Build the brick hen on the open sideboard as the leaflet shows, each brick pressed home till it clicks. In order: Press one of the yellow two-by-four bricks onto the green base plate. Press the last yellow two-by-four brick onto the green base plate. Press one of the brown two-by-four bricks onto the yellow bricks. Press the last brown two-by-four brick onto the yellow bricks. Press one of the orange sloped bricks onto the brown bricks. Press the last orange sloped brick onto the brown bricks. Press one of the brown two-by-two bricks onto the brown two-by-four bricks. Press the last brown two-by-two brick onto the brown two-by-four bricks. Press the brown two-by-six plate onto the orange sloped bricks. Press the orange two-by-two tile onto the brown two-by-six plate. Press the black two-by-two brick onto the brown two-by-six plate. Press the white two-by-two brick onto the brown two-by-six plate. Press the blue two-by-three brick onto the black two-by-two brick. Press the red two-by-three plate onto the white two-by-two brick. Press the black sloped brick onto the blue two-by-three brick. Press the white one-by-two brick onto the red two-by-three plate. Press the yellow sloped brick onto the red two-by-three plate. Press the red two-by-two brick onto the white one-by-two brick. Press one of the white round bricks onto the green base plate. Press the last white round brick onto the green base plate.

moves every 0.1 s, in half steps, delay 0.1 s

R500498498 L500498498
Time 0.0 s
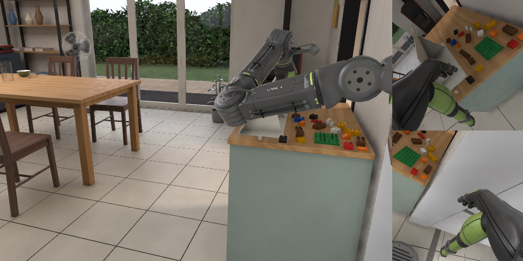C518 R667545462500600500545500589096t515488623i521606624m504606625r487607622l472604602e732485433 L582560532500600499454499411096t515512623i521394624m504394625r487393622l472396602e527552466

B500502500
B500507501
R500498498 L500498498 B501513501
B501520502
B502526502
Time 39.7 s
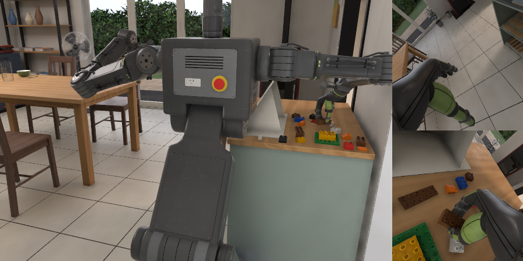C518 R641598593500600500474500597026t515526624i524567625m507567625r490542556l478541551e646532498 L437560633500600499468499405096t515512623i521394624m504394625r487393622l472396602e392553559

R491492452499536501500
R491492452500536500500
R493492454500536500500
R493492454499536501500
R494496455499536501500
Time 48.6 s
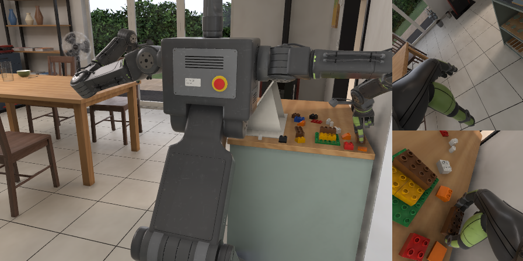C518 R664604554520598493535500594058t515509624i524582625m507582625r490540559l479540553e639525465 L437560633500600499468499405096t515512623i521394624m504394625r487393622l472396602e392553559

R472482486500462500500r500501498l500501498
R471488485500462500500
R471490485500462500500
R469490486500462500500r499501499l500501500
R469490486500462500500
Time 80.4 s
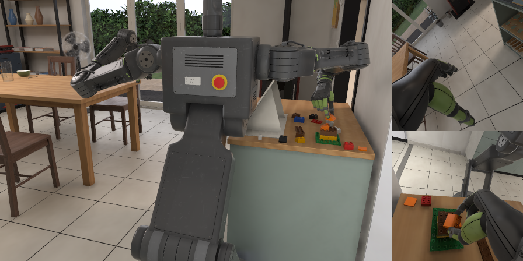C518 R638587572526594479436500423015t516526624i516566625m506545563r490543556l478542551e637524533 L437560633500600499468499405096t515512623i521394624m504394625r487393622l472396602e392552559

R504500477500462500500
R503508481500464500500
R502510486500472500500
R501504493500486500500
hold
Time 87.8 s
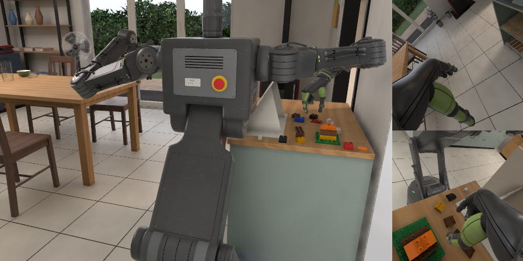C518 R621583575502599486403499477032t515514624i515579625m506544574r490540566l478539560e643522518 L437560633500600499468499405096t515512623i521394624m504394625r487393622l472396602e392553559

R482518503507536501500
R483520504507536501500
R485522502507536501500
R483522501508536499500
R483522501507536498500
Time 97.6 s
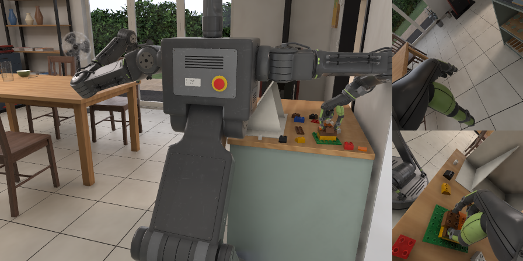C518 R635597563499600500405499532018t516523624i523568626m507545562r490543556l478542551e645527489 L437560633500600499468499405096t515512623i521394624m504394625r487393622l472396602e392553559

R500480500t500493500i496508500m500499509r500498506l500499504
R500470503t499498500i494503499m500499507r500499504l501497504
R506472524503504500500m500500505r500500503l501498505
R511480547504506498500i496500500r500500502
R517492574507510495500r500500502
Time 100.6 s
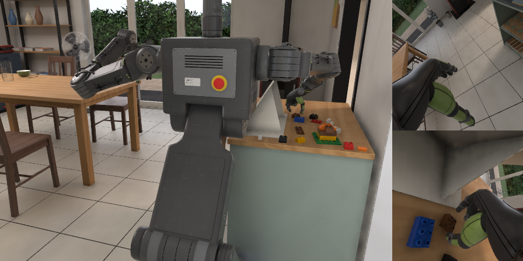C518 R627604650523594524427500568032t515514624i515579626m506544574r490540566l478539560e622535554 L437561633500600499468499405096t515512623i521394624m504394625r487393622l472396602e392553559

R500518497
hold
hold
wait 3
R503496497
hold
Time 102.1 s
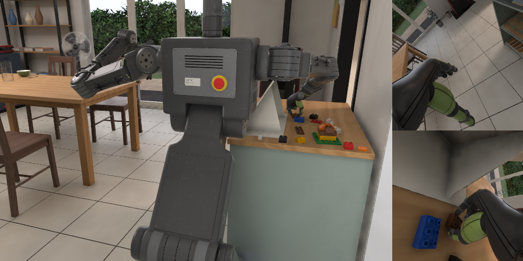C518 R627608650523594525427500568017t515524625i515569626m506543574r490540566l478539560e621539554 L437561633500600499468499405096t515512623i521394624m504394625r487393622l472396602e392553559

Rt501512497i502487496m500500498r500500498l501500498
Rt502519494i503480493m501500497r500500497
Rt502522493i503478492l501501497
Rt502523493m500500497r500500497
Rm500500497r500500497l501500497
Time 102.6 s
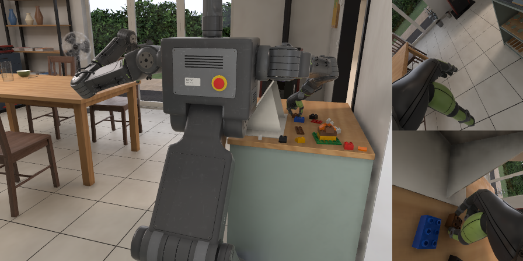C518 R627608650523594525427500568014t515525624i516566625m507544572r490540563l479539558e621539554 L437561633500600499468499405096t515512623i521394624m504394625r487393622l472396602e392553559

Rm500500497l500500498
Rm500500497r500500497l500500498
Rm500500497l500500498
R502484491
R502458483501498501500m500500497r500501497l500501498
R507446458501492501500e544454459
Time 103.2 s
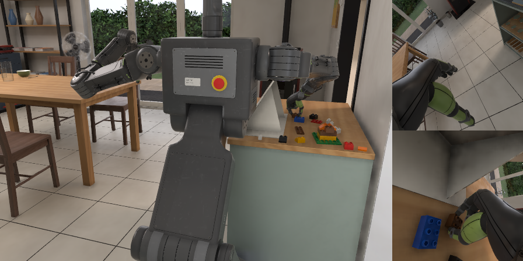C518 R627607650523594524427500568014t515525624i515566625m507544567r490540559l479540554e622538553 L437561633500600499468499405096t515512623i521394624m504394625r487393622l472396602e392553559

R512456423500486500500e561456431
R517470397500482500500m500501498r500501499l500501499e567466407
R518476390500480500500e560474406
R518480390499478501500
R516480391499478501500r499501499
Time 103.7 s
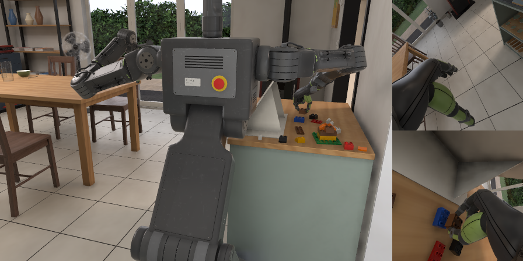C518 R630596630520594528419500558015t515525624i515566625m507545563r490542557l478541552e637527533 L437560633500600499468499405096t515512623i521394624m504394625r487393622l472396602e392553559

R516480391499480501500
R516478391500480500500e521490404
R516478391500480500500
R515480390499480501500
R516482394499480501500
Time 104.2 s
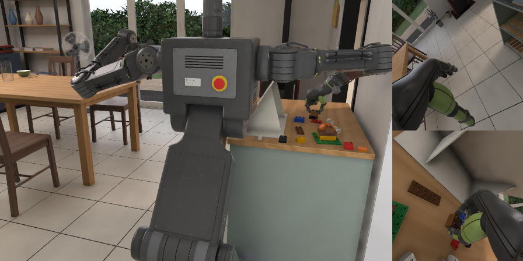C518 R634591601515594532409500542015t515525624i515566625m507545563r490542556l478542551e645525506 L437560633500600499468499405096t515512623i521394624m504394625r487393622l472396602e392553559

R515482399499480501500
R515488411499482501500
R510500431500486500500
R506506457500490500500
R503504481
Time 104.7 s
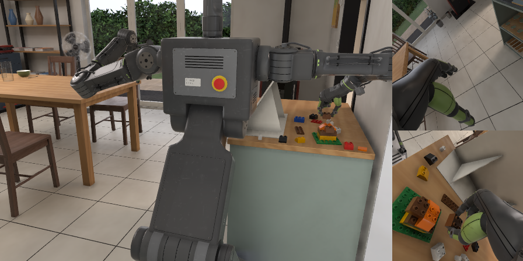C518 R638588576509594534404500527015t515525624i515566625m507545563r490542556l478542551e645527485 L437560632500600499468499405096t515512623i521394624m504394625r487393622l472396602e392553559

hold
hold
hold
hold
R499510501499490499500
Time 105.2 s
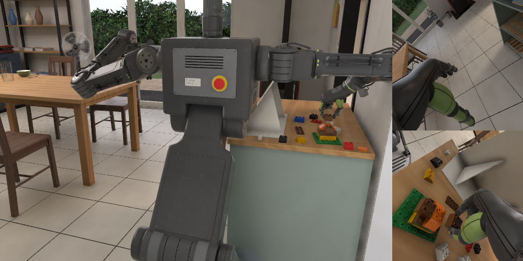C518 R638589574508594534403500525015t515525624i515566625m507545563r490542556l478542551e644527484 L437560633500600499468499405096t515512623i521394624m504394625r487393622l472396602e392553559

R497520503499480499500t501523493i504479493r500501500
R496522502500484500500
R497518497
R498514496
R498510496
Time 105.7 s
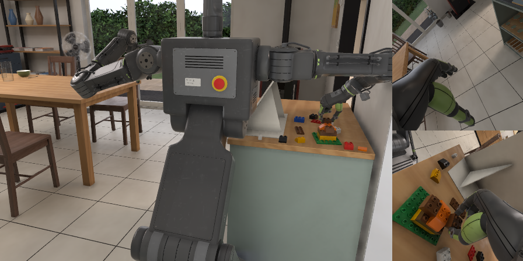C518 R637594574505594534401500515015t514526624i516566625m507545563r490543556l478542551e645528488 L437560633500600499468499405096t515512623i521394624m504394625r487393622l472396602e392553559

hold
hold
hold
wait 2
R500498500t504523494
hold
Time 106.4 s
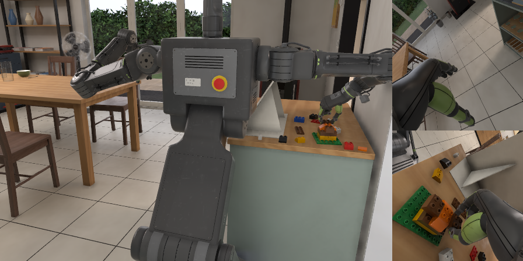C518 R637595574505594534401500515015t514526624i516566625m507545563r490543556l478542551e645528488 L437560633500600499468499405096t515512623i521394624m504394625r487393622l472396602e392553559

hold
hold
R497498500500506500500
R496498499500512500500
hold
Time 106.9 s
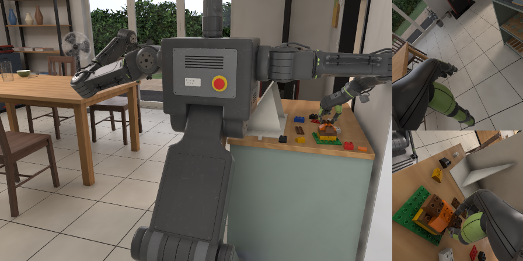C518 R637595574506594534401500517015t515526625i516566625m507545563r490543556l478542551e645528487 L437560633500600499468499405096t515512623i521394624m504394625r487393622l472396602e392553559

hold
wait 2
R500500497
Rt504522493
hold
R500500500
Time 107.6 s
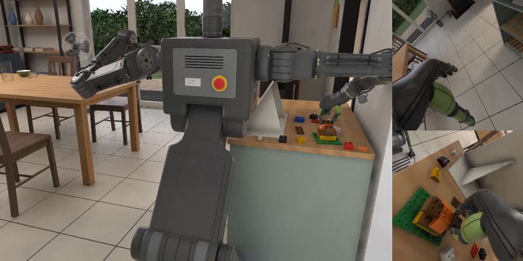C518 R637595574507594534402500520015t515526625i516566625m507545563r490543556l478542551e645528486 L437560633500600499468499405096t515512623i521394624m504394625r487393622l472396602e392553559

R500502500
R501504499
R501504499
R499504499
R499506499
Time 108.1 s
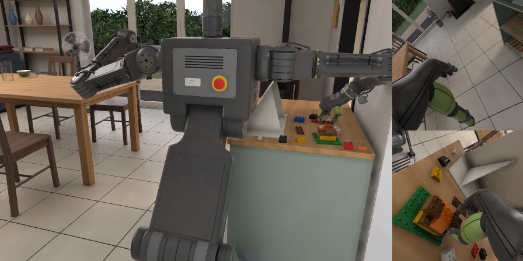C518 R637596574507594534402500520015t516526624i516566625m507545563r490543556l478542551e645528486 L437560633500600499468499405096t515512623i521394624m504394625r487393622l472396602e392553559

hold
hold
hold
R500506497t504529490i503473490
R500512497t505530489i504472489
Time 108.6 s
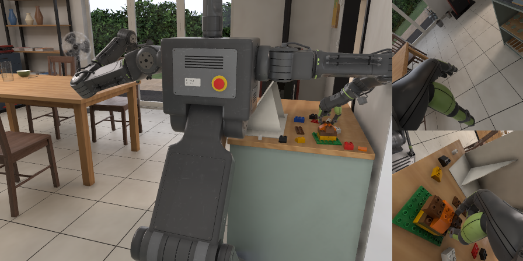C518 R637596574507594534402500520015t515526624i516566625m507545563r490543556l478542551e645528486 L437560633500600499468499405096t515512623i521394624m504394625r487393622l472396602e392553559

R500512497t505531489
R499512499
R499516499
hold
R499518499
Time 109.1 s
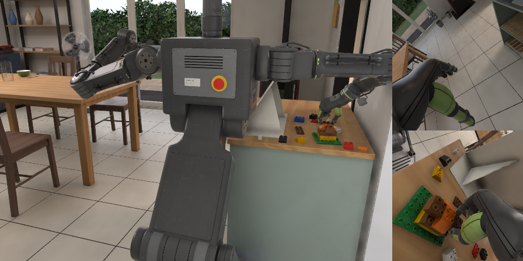C518 R637597574507593535402500520014t515526624i515566625m507545563r490543556l478542551e645528486 L436560632500600499468499405096t515512623i521394624m504394625r487393622l472396602e392553559

hold
Rt503530489i505471488
hold
hold
hold
hold
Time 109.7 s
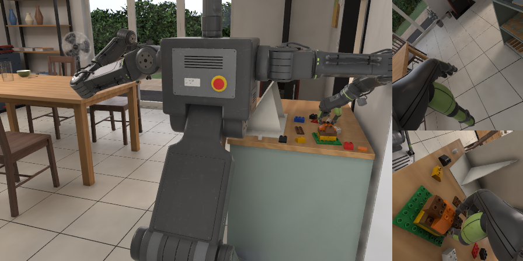C518 R637597574507593535402500521015t514525624i518565625m507545563r490543556l478542551e645528486 L436560632500600499468499405096t515512623i521394624m504394625r487393622l472396602e392553559

R503500500t502516496i501485496
R501498499t501500500i499500500
Rt500498500i500502500
Rt499496500i500504500
R500498500t500491500i500509500m500499503r500499502l500499501
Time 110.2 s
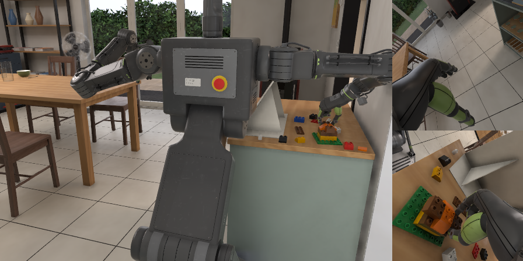C518 R637597574507594534402500520018t515523624i517568625m507545563r490543556l478542551e645528486 L437560633500600499468499405096t515512623i521394624m504394625r487393622l472396602e392553559

R500492500i499510500m500500506r500500504l500498504
R500472500t500495500i498506500m500500506r500499504l500499503
R499458499t500499500m500500506r500497504l501499505
R499468499m500499505r500498504l501499504
Rt500501500m500499504r500499504l501499504
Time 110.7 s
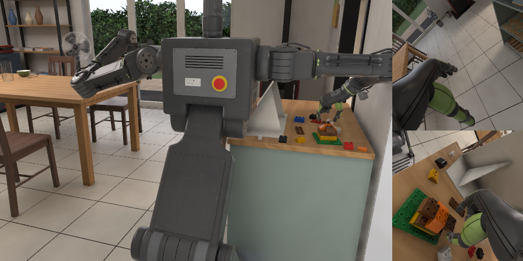C518 R637591574507594534402500520030t514516624i516577626m507544570r490541561l478540556e645528485 L437560633500600499468499405096t515512623i521394624m504394625r487393622l472396602e392553559

Rm500500503r500501503
Rr500500502
Rr500500502l500500501
hold
Ri499502500
Rt500494501i499509501
Rt500483501i499519501
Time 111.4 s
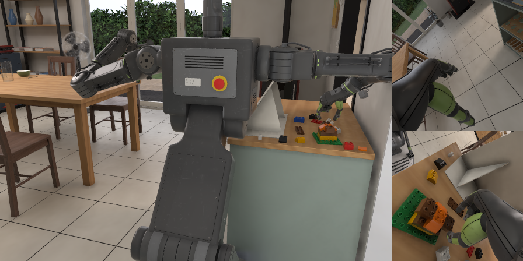C518 R637591574507594534402500520029t515516624i515577626m507544574r490540566l478539560e645528485 L437560633500600499468499405096t515512623i521394624m504394625r487393622l472396602e392553559

Rt500475499i500523499
Rt501477498i501520497
hold
hold
hold
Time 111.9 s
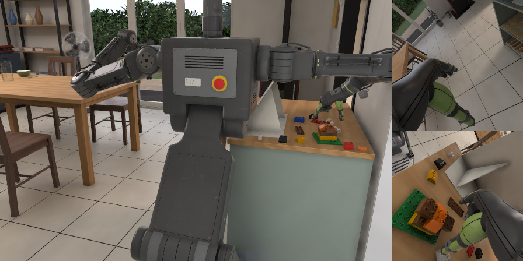C518 R637591574507594534402500520070t515489623i515604624m507544574r490541566l478539560e645528485 L437560633500600499468499405096t515512623i521394624m504394625r487393622l472396602e392553559

hold
R502502525493500502500t500515501i500489501
R502508552487500502500t500517500i500489502
R497514575483498504500t500515498i500487501
R492518584480498504500t500510492i500487490
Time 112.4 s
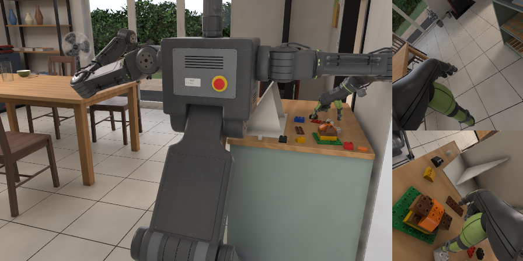C518 R637592579506595529402500520056t515499624i515596625m507544574r490541566l478539560e646528493 L437560632500600499468499405096t515512623i521394624m504394625r487393622l472396602e392553559

R468520576478498504500t500511485i499489489e488500615
R441520557476498503500t500510485i500489483e483498595
R428518533479498503500t500506495i500496497e484498566
R426518512482498503500t500507498i501492498m500500498r500500498l501500498e487502548
R441518504485498502500t499500500i500500499m499500500r500499500l501500500
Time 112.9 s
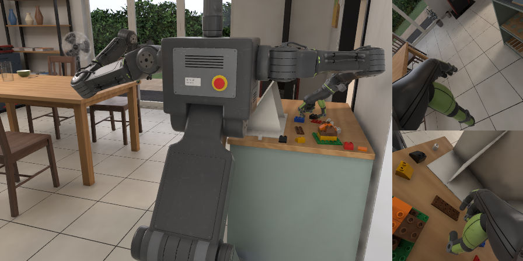C518 R626598596501600509402500518031t516515609i515579611m507544574r490541566l478539560e643528520 L437561633500600499468499405096t515512623i521394624m504394625r487393622l472396602e392553559

R460524500487498502500t500506498i501493496m500500499r500500499l500500499
R482516500t501511497i502489494m500500497r500500497l500500498
Rt501500497i501500497m500500501r500500501l500500501
R500498497t501496498
Ri499507500r500500502
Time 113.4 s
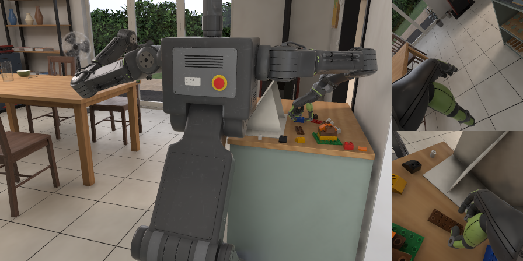C518 R616602597500600500401500517016t516525607i517569607m506544572r490540564l479539558e641529526 L437561633500600499468499405096t515512623i521394624m504394625r487393622l472396602e392553559

R500502497t500497500r500500501
R501524499
R501546499
R500550497
R501540496
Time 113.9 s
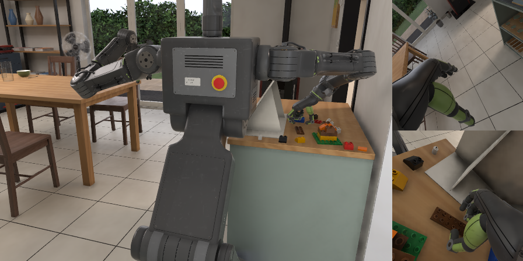C518 R616608596500600500401500517027t516518606i516576607m506544574r490540566l479539560e640532527 L437560633500600499468499405096t515512623i521394624m504394625r487393622l472396602e392553559

R501520496
hold
hold
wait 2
R501500499
R501502499
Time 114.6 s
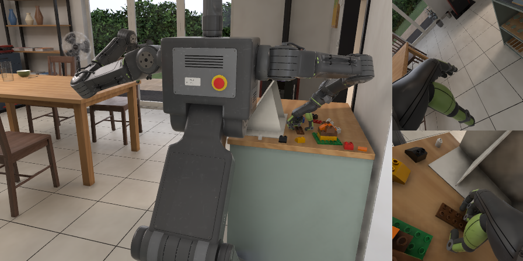C518 R616613596500600500401500517027t516518606i516576607m506544574r490540566l479539560e639535527 L437560633500600499468499405096t515512623i521394624m504394625r487393622l472396602e392553559

R499504499
R499502499
R500502497
R501502499
R501502499
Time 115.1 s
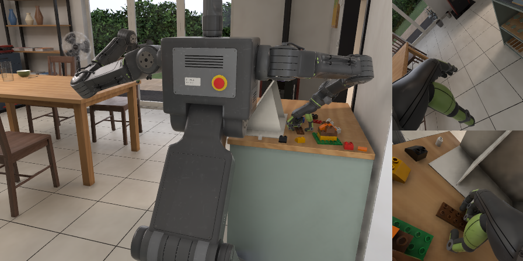C518 R616614596500600500401500517027t516518606i516576607m506544574r490540566l479539560e639536528 L437560633500600499468499405096t515512623i521394624m504394625r487393622l472396602e392553559

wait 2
Rt500505500i500496501
hold
Ri501495501
Ri501495500
Ri501495500
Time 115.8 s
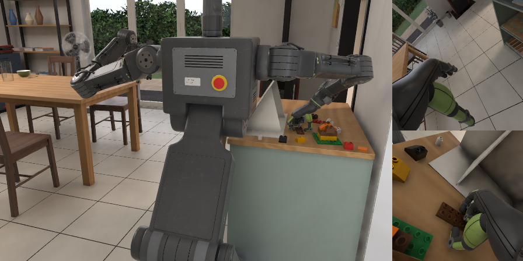C518 R616614596500600500401500517021t516522606i517572607m506544574r490540566l479539560e639536528 L437561633500600499468499405096t515512623i521394624m504394625r487393622l472396602e392553559

R501502496t500498500i500495500
Rt500496500i500496500
Ri500496500
Ri500496500
R501502499i500496501
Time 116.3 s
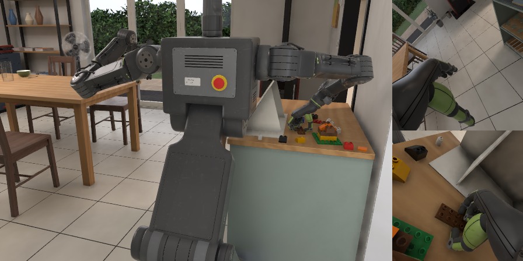C518 R616615596500600500401500517019t516520606i517566607m506544574r490540566l479539560e639536528 L437560633500600499468499405096t515512623i521394624m504394625r487393622l472396602e392553559

Ri500496501
Rt500502500i500499500r500500499l500500499
Rt500505499i500498499m500500497r500500498l500500498
Rt501507499i501496498r500500497l501500497
Rm500500497r500500497
R500502497t500504499m500500497r500500497l501501497
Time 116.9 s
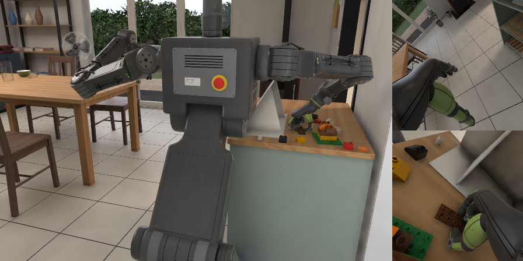C518 R616615596500600500401500517017t516522606i518565607m506544572r490540564l479539558e639536528 L437560633500600499468499405096t515512623i521394624m504394625r487393622l472396602e392553559

Rm500500497r500500497
Rm500500497r500500497l501500498
Rm500500497r500500497l500500498
R501484496
R501458493m500500497r500501497l500500498
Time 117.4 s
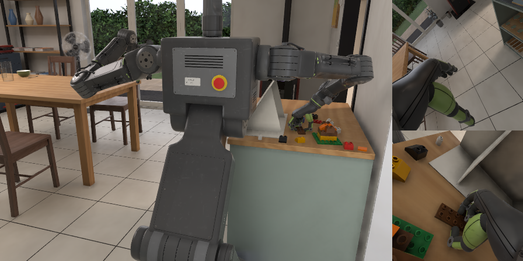C518 R617615596500600500401500517016t517523607i518565608m506544568r490540560l479539555e639536528 L437560633500600499468499405096t515512623i521394624m504394625r487393622l472396602e392553559

R509430484
R522416463i501493497m500500497l500501498
R535420446e522462436
R544436429m500501498r499501499e518470428
R550456419499502501500e514484421
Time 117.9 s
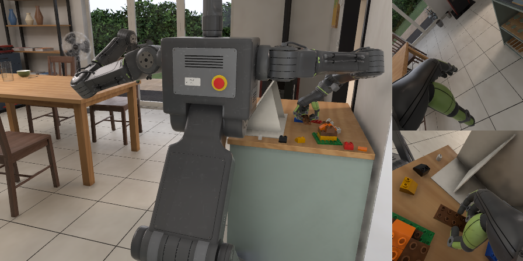C518 R621598589500600500401500517016t517523607i518565608m506544564r490541557l478540552e643528517 L437560633500600499468499405096t515512623i521394624m504394625r487393622l472396602e392553559

R555476417r500501499l500501499
R548496428
R536508444
R522512463r500502499
hold
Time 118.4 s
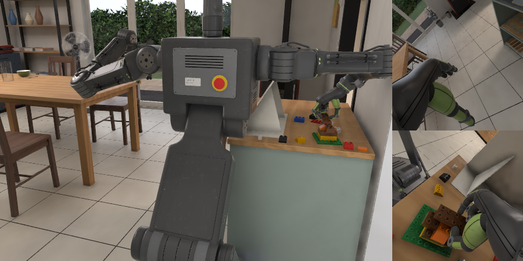C518 R634593570500600500402500518017t517523607i518565608m506545563r490542556l478541551e646527498 L437560633500600499468499405096t515512623i521394624m504394625r487393622l472396602e392553559

hold
R500498500
hold
R500500500
R501502501500498500500
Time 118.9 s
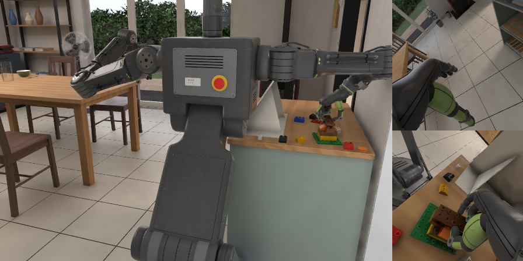C518 R635594568500600500402500518017t517523607i518565608m506545563r490543555l478542551e646527497 L437560633500600499468499405096t515512623i521394624m504394625r487393622l472396602e392553559

R503504500
R501506499
hold
hold
hold
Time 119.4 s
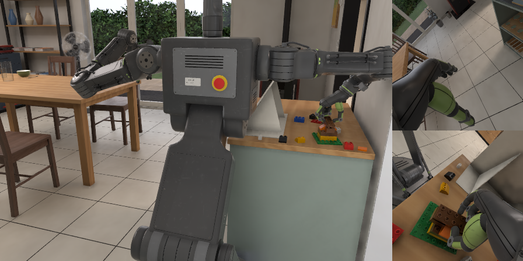C518 R636595568500600500401500517017t517523607i518565608m506545563r490543555l478542551e646527498 L437560633500600499468499405096t515512623i521394624m504394625r487393622l472396602e392553559

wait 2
R499502499
R499506499
R499508499
R499508499
R500510497
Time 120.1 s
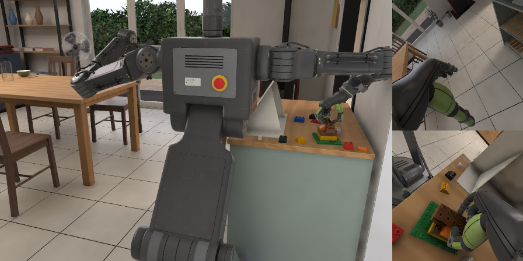C518 R636597568500600500401500517017t517523607i518565608m506545563r490543555l478542551e646528498 L437560633500600499468499405096t515512623i521394624m504394625r487393622l472396602e392553559

R499498499
hold
R501498499
hold
hold
